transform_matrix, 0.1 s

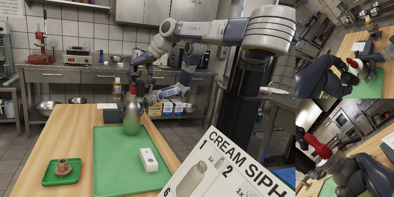R 482 21 957, 28 94 -18, 96 -28 2, 62, tips 15 10 124, 21 91 126, 5 83 124, -13 89 121, -27 96 106. L 463 53 1093, 0 1 -100, -73 69 1, 38, tips 15 -20 124, 24 -73 125, 7 -73 125, -10 -40 65, -21 -39 59. Base. Camera 664 758 1266, -30 -90 -30, -95 29 9
right matrix: 0.030 0.960 0.278 0.482 0.180 -0.278 0.944 0.021 0.983 0.022 -0.181 0.957; gripper: 0.062; thumb: 0.015 0.010 0.124; index: 0.021 0.091 0.126; middle: 0.005 0.083 0.124; ring: -0.013 0.089 0.121; little: -0.027 0.096 0.106
left matrix: -0.686 -0.727 -0.004 0.463 -0.727 0.686 0.008 0.053 -0.003 0.009 -1.000 1.093; gripper: 0.038; thumb: 0.015 -0.020 0.124; index: 0.024 -0.073 0.125; middle: 0.007 -0.073 0.125; ring: -0.010 -0.040 0.065; little: -0.021 -0.039 0.059
base: 0.000 0.000 0.000

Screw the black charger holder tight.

right matrix: 0.048 0.961 0.273 0.482 0.167 -0.277 0.946 0.022 0.985 0.000 -0.174 0.955; gripper: 0.047; thumb: 0.011 0.035 0.121; index: 0.020 0.083 0.127; middle: 0.005 0.082 0.124; ring: -0.013 0.088 0.121; little: -0.025 0.086 0.110
left matrix: -0.372 -0.928 0.000 0.465 -0.928 0.372 0.002 0.052 -0.001 0.001 -1.000 1.093; index: 0.023 -0.073 0.125; ring: -0.010 -0.040 0.066
